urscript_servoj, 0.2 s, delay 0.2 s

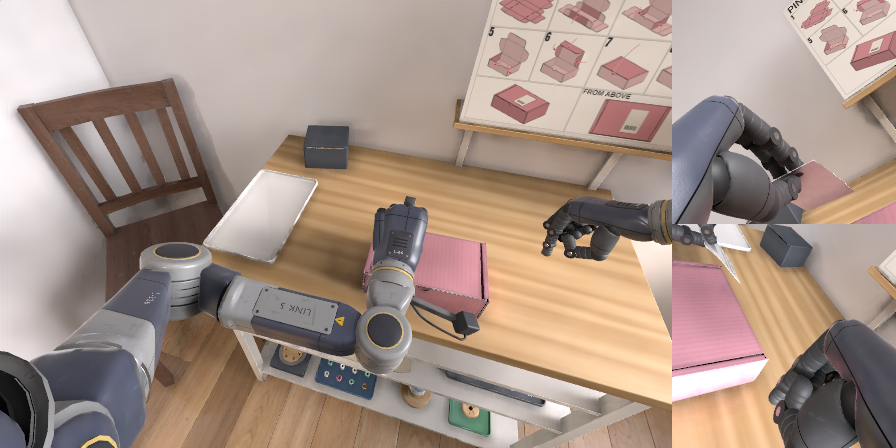R joints 65 69 -65 84 98 -76 -28, 523 -263 914, -2 27 -96, 73 66 17, 0, tips 21 44 80, 17 48 124, 6 43 75, -10 41 66, -22 39 60. L joints 15 59 -101 105 -38 -90 91, 531 -29 932, 85 -4 -53, -53 3 -85, 0, tips 15 -39 123, 24 -49 125, 6 -51 124, -10 -43 56, -22 -42 51. Torso joints 475. Base. Head 12 46. Camera 112 15 1337, 68 14 -72, 21 -98 0
servoj([1.1276, 1.1977, -1.1310, 1.4634, 1.7057, -1.3186, -0.4839]) # right
rq_move(255) # right
set_thumb([0.021, 0.044, 0.080]) # right
set_index([0.017, 0.048, 0.124]) # right
set_middle([0.006, 0.043, 0.075]) # right
set_ring([-0.010, 0.041, 0.066]) # right
set_little([-0.022, 0.039, 0.060]) # right
servoj([0.2663, 1.0314, -1.7588, 1.8246, -0.6545, -1.5717, 1.5948]) # left
rq_move(255) # left
set_thumb([0.015, -0.039, 0.123]) # left
set_index([0.024, -0.049, 0.125]) # left
set_middle([0.006, -0.051, 0.124]) # left
set_ring([-0.010, -0.043, 0.056]) # left
set_little([-0.022, -0.042, 0.051]) # left
set_torso([0.475])
set_base([0.000, 0.000, 0.0000])
set_head([0.2078, 0.8025])

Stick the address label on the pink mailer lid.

servoj([1.1265, 1.1992, -1.1305, 1.4650, 1.7055, -1.3183, -0.4809]) # right
set_thumb([0.022, 0.044, 0.079]) # right
set_little([-0.022, 0.039, 0.061]) # right
servoj([0.0239, 0.9812, -1.7062, 1.6893, -0.6858, -1.6602, 1.6068]) # left
set_thumb([0.016, -0.048, 0.121]) # left
set_index([0.022, -0.045, 0.123]) # left
set_middle([0.006, -0.047, 0.122]) # left
set_ring([-0.011, -0.042, 0.056]) # left
set_little([-0.021, -0.041, 0.052]) # left
